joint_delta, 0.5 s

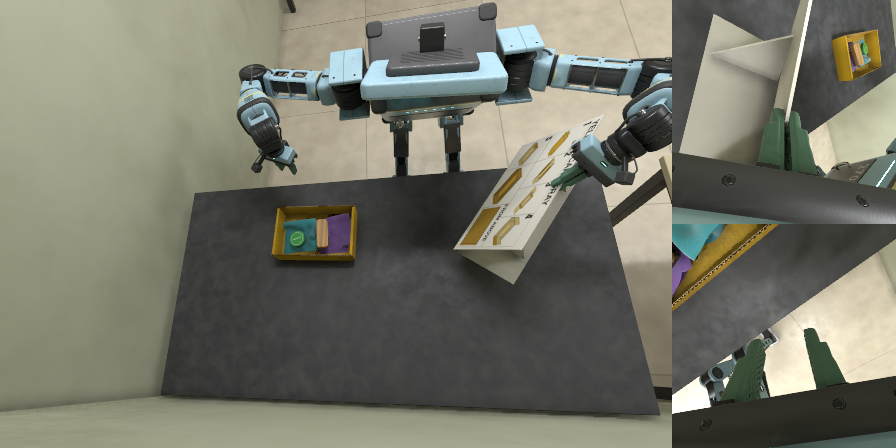R joints 124 108 -72 131 -77 105 48, 278 -479 962, 1 0 -100, -39 -92 -1, 40. L joints 139 68 -76 101 -52 84 15, 480 278 1125, 17 -65 -74, -50 -71 50, 3. Torso joints 342. Base. Camera 907 -64 2036, -36 -21 -91, -3 98 -21

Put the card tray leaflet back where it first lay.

R500501499500500499499500 L495391488481533484461497 B500500500
